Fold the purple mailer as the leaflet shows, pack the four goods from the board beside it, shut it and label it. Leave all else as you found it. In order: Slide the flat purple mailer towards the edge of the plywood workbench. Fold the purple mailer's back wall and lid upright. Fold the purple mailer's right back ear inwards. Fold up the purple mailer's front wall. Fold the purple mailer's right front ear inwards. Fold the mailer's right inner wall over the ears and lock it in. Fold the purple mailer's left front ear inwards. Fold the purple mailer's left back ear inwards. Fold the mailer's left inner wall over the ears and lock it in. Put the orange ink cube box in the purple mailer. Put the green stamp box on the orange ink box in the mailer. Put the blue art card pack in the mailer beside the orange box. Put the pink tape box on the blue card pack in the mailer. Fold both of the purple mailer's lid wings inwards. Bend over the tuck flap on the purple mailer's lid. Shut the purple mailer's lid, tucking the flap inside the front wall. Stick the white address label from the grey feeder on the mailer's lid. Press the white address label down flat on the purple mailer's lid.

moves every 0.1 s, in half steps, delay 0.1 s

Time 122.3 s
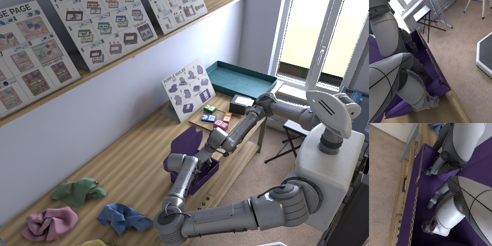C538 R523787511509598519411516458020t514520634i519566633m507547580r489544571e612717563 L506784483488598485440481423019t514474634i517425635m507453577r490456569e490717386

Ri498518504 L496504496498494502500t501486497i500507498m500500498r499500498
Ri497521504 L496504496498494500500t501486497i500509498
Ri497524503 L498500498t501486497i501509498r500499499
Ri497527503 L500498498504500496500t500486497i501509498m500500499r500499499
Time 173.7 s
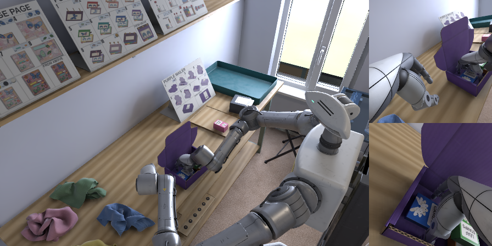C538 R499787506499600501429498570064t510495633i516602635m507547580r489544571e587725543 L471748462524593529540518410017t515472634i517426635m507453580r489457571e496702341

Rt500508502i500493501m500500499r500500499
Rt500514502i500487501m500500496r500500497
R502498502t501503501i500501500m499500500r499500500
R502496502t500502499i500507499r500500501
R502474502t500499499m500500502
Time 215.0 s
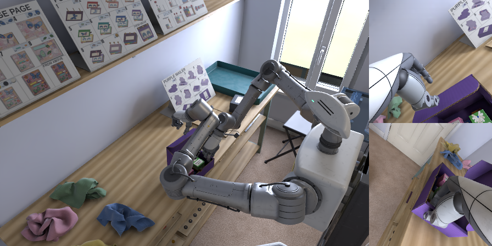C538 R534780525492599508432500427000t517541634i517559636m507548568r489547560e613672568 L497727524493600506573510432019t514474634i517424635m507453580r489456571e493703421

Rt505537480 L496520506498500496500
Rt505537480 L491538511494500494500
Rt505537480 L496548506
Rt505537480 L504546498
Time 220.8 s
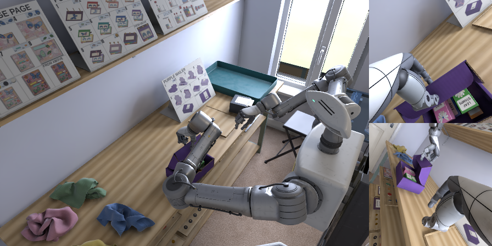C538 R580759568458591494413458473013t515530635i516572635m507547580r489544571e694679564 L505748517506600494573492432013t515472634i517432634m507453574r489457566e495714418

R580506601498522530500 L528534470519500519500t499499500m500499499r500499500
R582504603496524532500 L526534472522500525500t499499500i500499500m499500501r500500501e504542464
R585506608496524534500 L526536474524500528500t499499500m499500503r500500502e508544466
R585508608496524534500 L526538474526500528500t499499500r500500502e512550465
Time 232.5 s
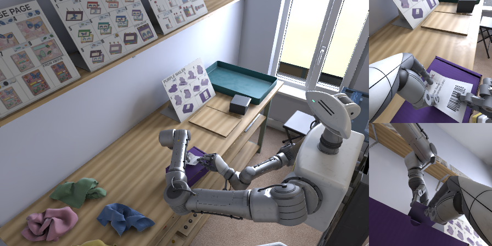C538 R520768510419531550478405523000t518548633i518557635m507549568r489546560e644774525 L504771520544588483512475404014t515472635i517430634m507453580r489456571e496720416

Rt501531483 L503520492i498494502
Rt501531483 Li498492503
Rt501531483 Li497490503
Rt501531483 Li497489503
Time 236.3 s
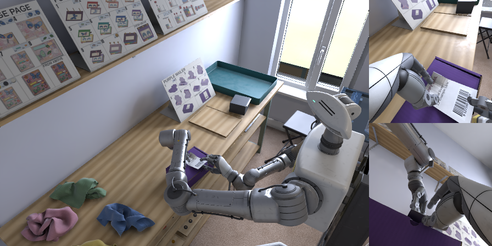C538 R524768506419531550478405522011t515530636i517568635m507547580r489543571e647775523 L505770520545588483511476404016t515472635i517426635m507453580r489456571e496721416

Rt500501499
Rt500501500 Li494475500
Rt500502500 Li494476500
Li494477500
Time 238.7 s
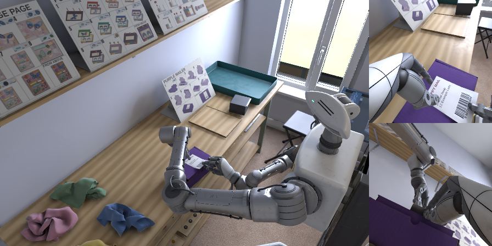C538 R526768504419531550478405523000t518545634i518558635m507547577r489543569e648776522 L505765518545588482512474404016t515472635i516426636m507453580r489456571e495718415

R483498515t500509497m500500497r500500497
R483498515t500508497m500500497r500500497
R487498513t501509497m500500497r500501497
Rt501509497m500500497r500501497 L502498498
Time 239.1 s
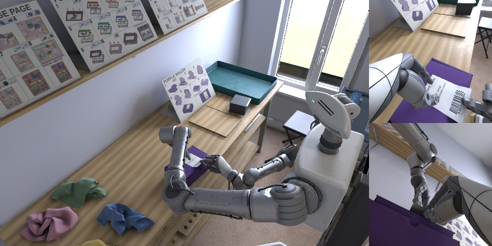C538 R522768507419531550478405523000t518545634i518557635m507547572r489544564e645775524 L505765518545588482512474404016t515472635i516426636m507453580r489456571e495718415

Rt501509497m500500497r500501497
Rt501509497m500501497r500501498
R500500500t501509497r500501499
Rt501509497r500502499
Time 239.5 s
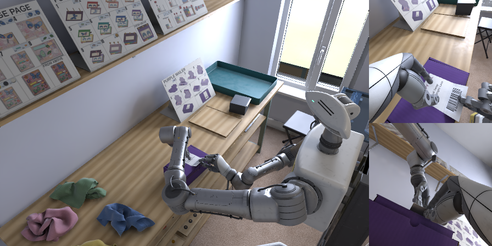C538 R522768508419531550478405523000t518545634i518557635m507548569r489545561e645775524 L505765518545588482512474404016t515472635i516426636m507453580r489456571e495718415

Rt500509497m500501499
R502498498t500509497
R502498496t500509497 L504498498
Rt500509496
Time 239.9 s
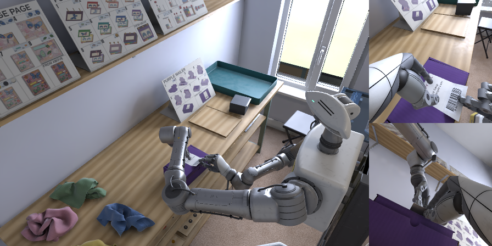C538 R522768508419531550478405523000t518545634i518557635m507549568r489547560e645775524 L505765518545588482512474404016t515472635i516426636m507453580r489456571e495718415

Rt500509496 L502498498
Rt500510496
Rt500510497
Rt501519492i503482491m500499502r500499501 L495496488
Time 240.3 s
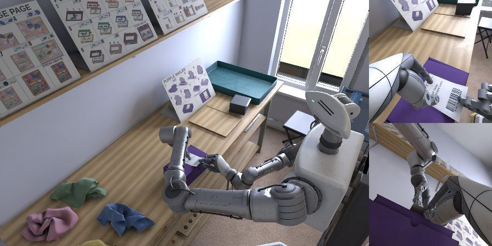C538 R522768508419531550478405523000t518544633i518556635m507549567r489547560e645775524 L505765518545588482512474404016t515472635i516426636m507453580r489456571e495718415

Rt503531484i506470483 L480494469500498500500
Rt504536480i506465478m500500501 L467494454500496500500
Rt504535480m500500499 L463492450500496500500
Rt504535480r500501499 L467498452500496500500
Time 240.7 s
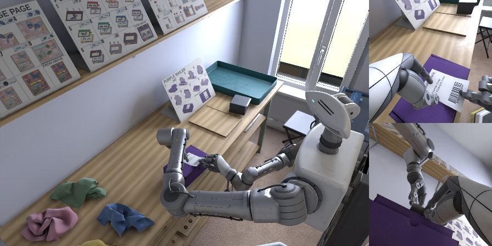C538 R522768508419531550478405523000t518546633i519556635m507548569r489546561e645775524 L502764513545588482513474404016t515472635i516426636m507453580r489456571e493718410

Rt504535480m500500499 L475506456
Rt504535480 L484516467
Rt504535480 L493522480
Rt504535480 L501526490
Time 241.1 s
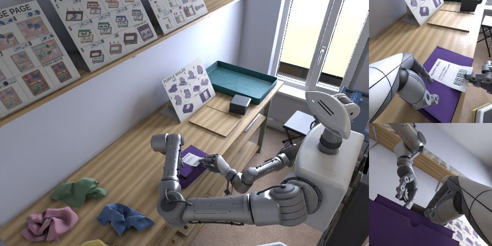C538 R522768508419531550478405523000t518546633i518556635m507548568r489547560e645775524 L496766504545588483515474405016t515472635i516426636m507453580r489456571e492719401

Rt504535480 L502522496
R502498500t504535481 L502520498
R500496500t504535480 L502520498e502502504
R500492502t504535480 L502518498i499499500e502502504
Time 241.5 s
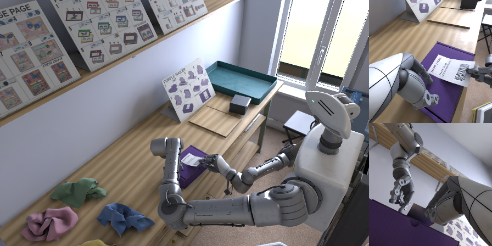C538 R522768508419531550478405523000t518546633i518556635m507548568r489547560e645775524 L496770504545588483514474404016t515472635i517427636m507453580r489456571e492721401

R500486502t504535480 Li499497500
R498484502t504535480 Li498495500
R496482504t504535481 Li498494501
R494478506t504535481
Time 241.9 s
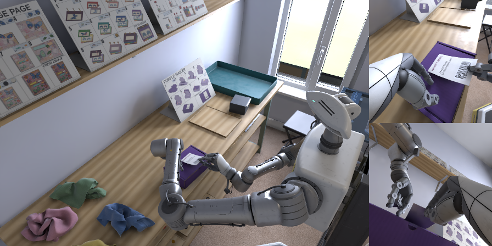C538 R521766508419531550478405523000t518546633i518556635m507548568r489547560e645774525 L496771504545588484515475404014t515472635i517430634m507453580r489456571e492721401

R492476507t504535481 Li498493502
R492474507t504535481 Li498492502
R492474507t504535480e485488515
R494480506t504535480 Li497491502
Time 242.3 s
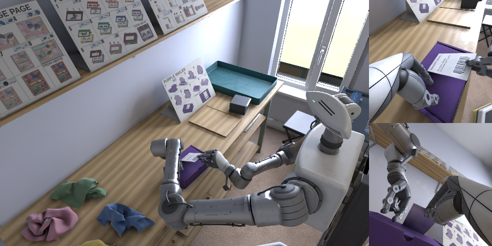C538 R520761510419531550478405523000t518546633i518556635m507548568r489547560e643773526 L496771504545588484515475404014t515472635i517430634m507453580r489456571e492721401

R496488502t504535481 Li497490502
Rt504535481
Rt504535481 Li497489502
Rt504535481 Li497488502
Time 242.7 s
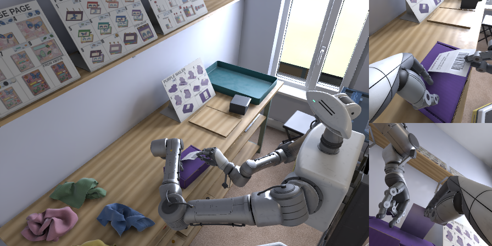C538 R519759510419531550478405523000t518546633i518556635m507548568r489547560e641772528 L496771504545588484515475404015t515472635i517430635m507453580r489456571e492721401

R498498504t504535481
R491494509t504535480 Li497487502
R487492517t504535480
R483494521t504535481 Li497486502
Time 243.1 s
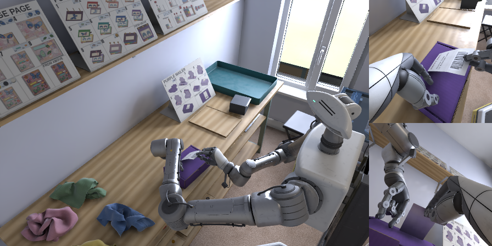C538 R518758511419531550478405523000t518546633i518556635m507548568r489547560e641771528 L496771504545588484514475404015t515472635i517429635m507453580r489456571e492721401

R483500519t504535481 Li496486502
R487506513t504535481 Li496485502
R496510506t504535481
R500512502t504535481 Li496484502
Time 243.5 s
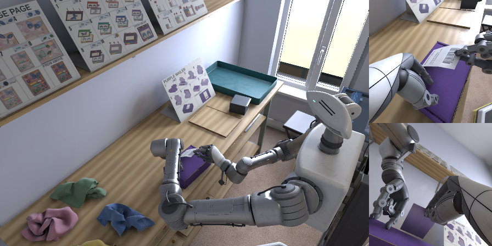C538 R515758515419531550478405523000t518546633i518556635m507548568r489547560e639770530 L496771504545588484514475404015t515472635i516429635m507453580r489456571e492720401

R504516496t504535481 Li496483502
R508518493t504535480
R511522491t504535480
R511524491t504535481 Li496482501
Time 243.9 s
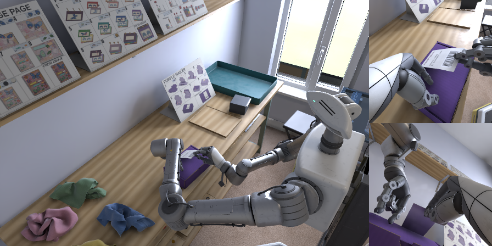C538 R516762514419531550478405523000t518546633i518556635m507548568r489547560e641771528 L496771504545588484514475404015t515472635i516429635m507453580r489456571e492720401

R509524491t504535481 L500508496
R508522493t504535481 L502496496i496481501
R506518494t504535481 L502484504
R504514496t504535481 L505474516
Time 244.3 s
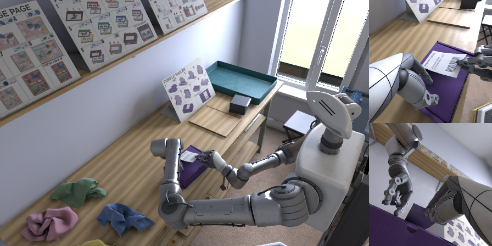C538 R517767513419531550478405523000t518546633i518556635m507548568r489547560e642773526 L496770504545588484514475404019t515472635i515421636m507453580r489456571e492720401

R504508496t504535481i507465478 L512474539i499494500
Rt504535481 L522482564i501506500
Rt504535481 L527496572i502514499
Rt504535481 L528506562i502514499
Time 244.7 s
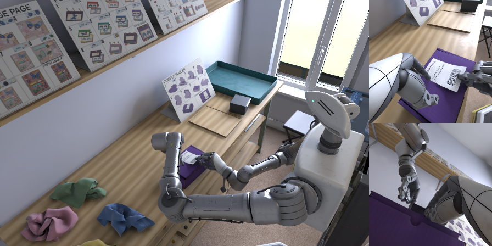C538 R518768512419531550478405523000t518546633i518556635m507548568r489547560e643773525 L497766511545587483514474405023t515472635i514412637m507453580r489456571e493718408

R502500500t504535481 L522514539
Rt504535481 L513520517
Rt504534481 L506522504
Rt504534481 L502518500
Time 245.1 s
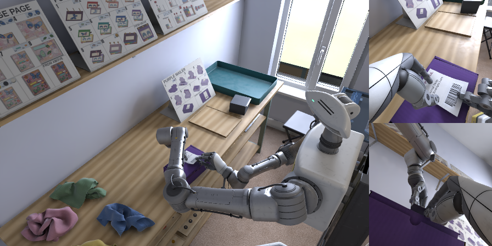C538 R518768512419531550478405523000t518546633i518556635m507548568r489547560e643773525 L501769521545587482514473405017t515472635i516425636m507453580r489456571e496719418

Rt504535481 L502518498i500499500
Rt504535480 L502518496
Rt504535481 L502516494i499495501
Rt504535481
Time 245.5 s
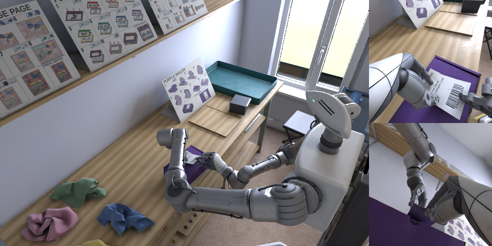C538 R518768512419531550478405523000t518546633i518556635m507548568r489547560e643773525 L501771521545588484515475404014t515472635i517431634m507453580r489456571e497720418

Rt504535481 Li498492502
Rt504535481
Rt504535481 Li498491502
Rt502519492i503481491 Li497490502
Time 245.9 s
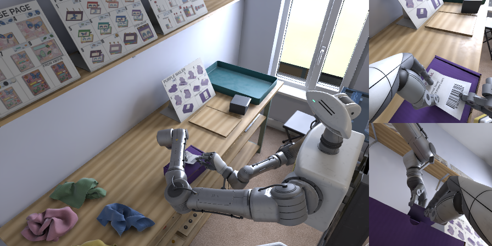C538 R518768512419531550478405523000t518546633i518556635m507548568r489547560e643773525 L501771521545588484515475404014t515472635i517431634m507453580r489456571e497720418

Rt500501500i500499500 Li497489502
Rt500499500i500501500 Li497488503
Li497487503
Rt500499499i500500499 Li497486503
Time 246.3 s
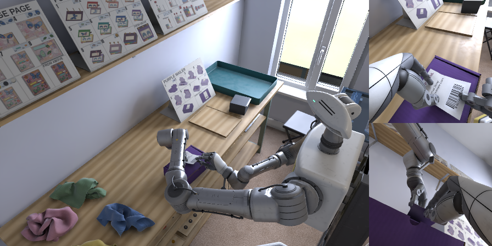C538 R518768512419531550478405523000t518545634i518558635m507548568r489547560e643773525 L501771521545588484515475404014t515472635i517431634m507453580r489456571e497720418

Ri500501500 Li497485502
Rt499495500i499505500m500500501r500500501 Li497484502
Rt498490500i498509500m500501504r500498505
Rt498487500i498509500m500500505r500499505 Li497483502
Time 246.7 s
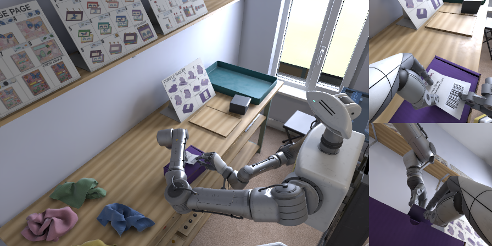C538 R518768512419531550478405523000t517543633i518559635m507548568r489547560e643773525 L501771521545588484515475404014t515472635i517431635m507453580r489456571e497720418

Rt498489501m500498508r500499506 Li496482502
Rt499492501m499498506r500499505 Li496481502
Rt499492501m499500502r500498505 Li496481501
Rm500500502 Li496480501
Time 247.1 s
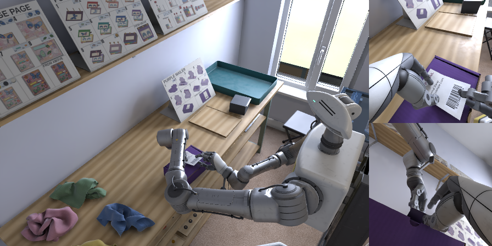C538 R518768512419531550478405523008t516533633i517568635m507547577r489545568e643773525 L501770521545588484515475404014t515472635i517430635m507453580r489456571e497720418

Rt499492501m500500502r500499502 Li496480501
Rr500500501 Li496479502
Rt499492502m500500502
R502506500 Li496478502
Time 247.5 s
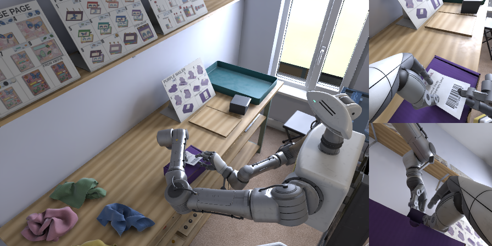C538 R518768512419531550478405523008t516533633i517569635m507547579r489543571e643773525 L501771521545588484514475404015t515472635i517429635m507453580r489456571e497720418

R502508498
R504508498 Li496478502
R504508498 Li496477502
R504508496
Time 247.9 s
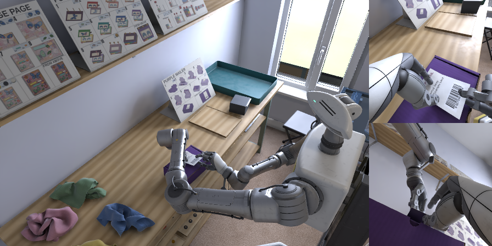C538 R518768512419531550478405523008t516534634i517568635m507547580r489543571e643773525 L501770521545588484515475404015t515472635i517429635m507453580r489456571e497720418

R506508494t498491501 Li496476501
R508506495t498490501 Li495475501
R508506493
R510506493 Li495474501
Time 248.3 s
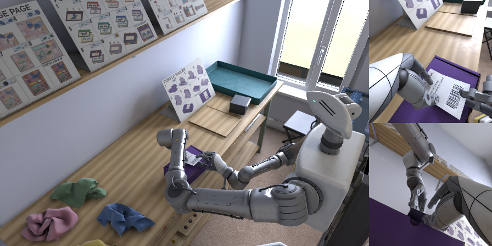C538 R518768512419531550478405523007t516534634i517568635m507547580r489543571e643773525 L501770521545588484514475404015t515472635i517429635m507453580r489456571e497720418

R511506491t498489501
R511506491 Li495473501
Li495472501
hold
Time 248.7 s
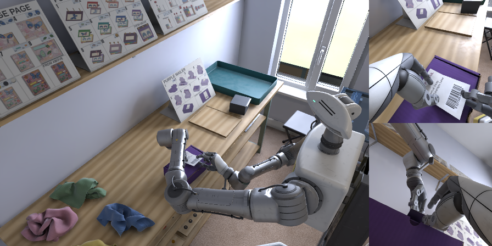C538 R519768511419531550478405523009t515532635i517568635m507547580r489543571e644774525 L501770521545588484514475404015t515472635i517429635m507453580r489456571e497720418

Li495471501
hold
Li495471500
Li495471500
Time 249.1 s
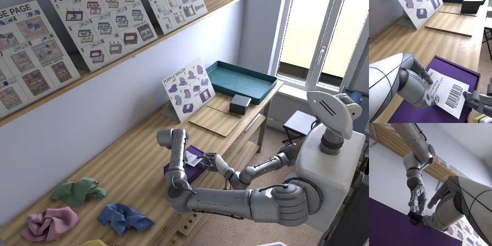C538 R520768510419531550478405523009t515532634i517568635m507547580r489543571e644774524 L501770521545588484515475404016t515472635i516427636m507453580r489456571e497720418

hold
R500502500
R502500500 Li495471500
R502498498
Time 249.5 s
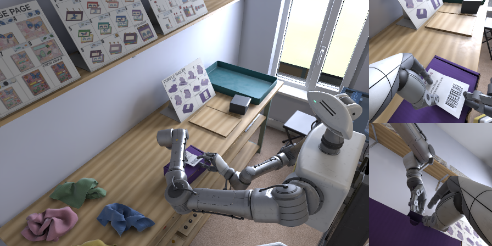C538 R520768510419531550478405523010t515531634i517568635m507547580r489543571e644774524 L501770521545588484515475404016t515472635i516427635m507453580r489456571e497720418

R504500498t499493501
R504502498 Li495470500
R504502498t499496500e498498504
R504502496t500497500
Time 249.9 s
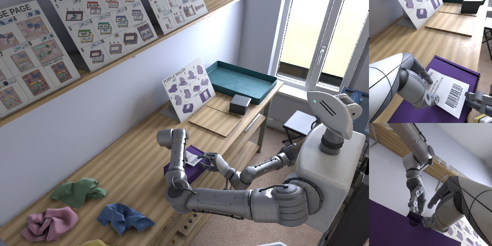C538 R521768510419531550478405523013t515529635i517568635m507547580r489543571e645774525 L501770521545588484514475404016t515472635i516427635m507453580r489456571e497720418

R504502496t500498500
R504502496
R504502496t500499501 Li495469499
R506500496t500500501
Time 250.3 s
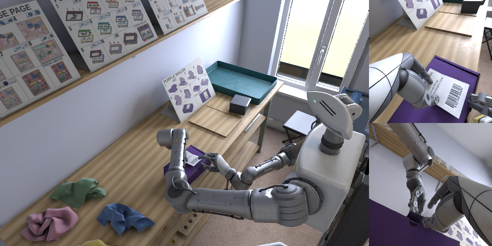C538 R521768509419531550478405523013t515529634i517568635m507547580r489543571e645774525 L501770521545588484514475404016t515472635i516427635m507453580r489456571e497720418

R506500496
R508498495t500501500
R506500494
Rt501503499
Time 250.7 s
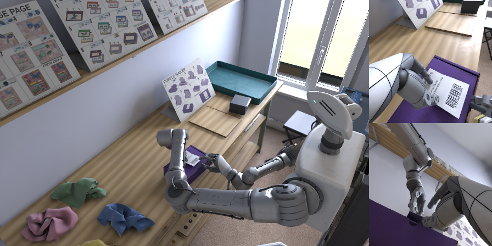C538 R523768508419531550478405523012t515530635i517568635m507547580r489543571e646774524 L501770521545588484514475404016t515472635i516427635m507453580r489456571e497720418

hold
R500500502 Li496470500
Li496471500
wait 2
Li495471501
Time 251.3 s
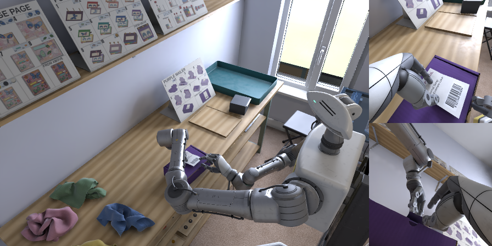C538 R523768508419531550478405523009t516533634i517568635m507547580r489543571e646774524 L501770521545588484514475404016t515472635i517427634m507453580r489456571e497720418

R502502504 Li495472501
hold
hold
hold
R519494483 L502510498
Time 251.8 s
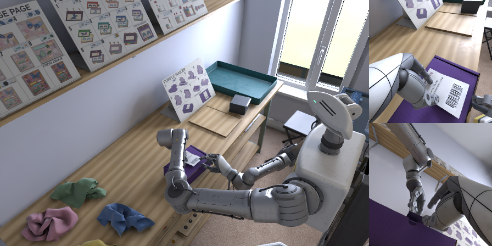C538 R523768508419531550478405523009t516533634i517568635m507547580r489543571e646774524 L501770521545588484515475404016t515472635i516427635m507453580r489456571e497720418

R540488467 L502502498
R555478459 L504492496
R557466460e533506490 L510488493i496477500
R559458462e533504492 L519490485i497485499
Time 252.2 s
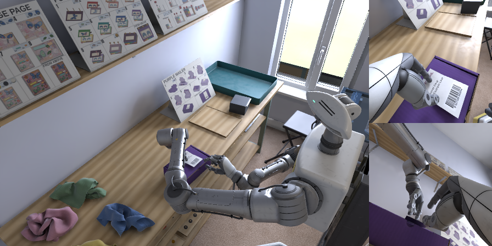C538 R530766503419531550477405523009t516533634i517568635m507547580r489543571e651776522 L501769520545588484514475404021t515472635i515416637m507453580r489456571e496719417

R556458464e531504490 L525494478i499496499
R538470474 L530502474i500505500
R517488489 L528510476i502512500
L517520483i502515500
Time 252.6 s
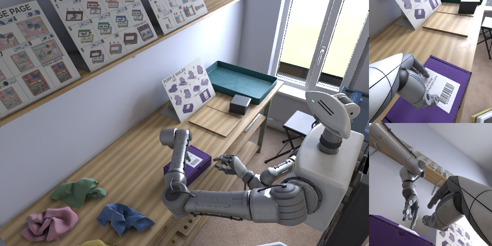C538 R540758496419532550477405523009t516533634i517568635m507547580r489543571e658777520 L506768517545588484515475404027t515472635i513405636m507453580r489456571e495721412

L508526493i502516500
L504522496i501513499
L504520494i501510499
Li500507499
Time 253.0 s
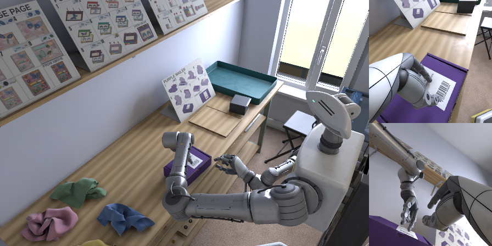C538 R540758496419531550478405523009t516533634i517568635m507547580r489543571e658776520 L508770516545588484515475404018t515472635i516423636m507453580r489456571e495722411

hold
hold
L502506494i499498501
L507496490i499496501
